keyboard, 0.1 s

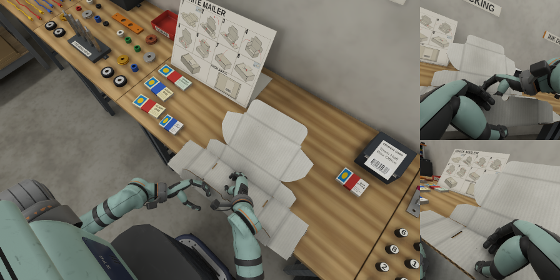R 0 810 265, -44 81 38, 53 -11 84, 23, tips 12 21 105, 18 57 106, 3 57 105. L -87 773 197, 75 43 -49, -58 9 -81, 38, tips 13 -14 105, 18 -65 105, 4 -64 106. Base. Camera 1678, -7 88 47, 100 8 0

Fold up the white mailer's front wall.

L> d2 f1 w3 i1 z2
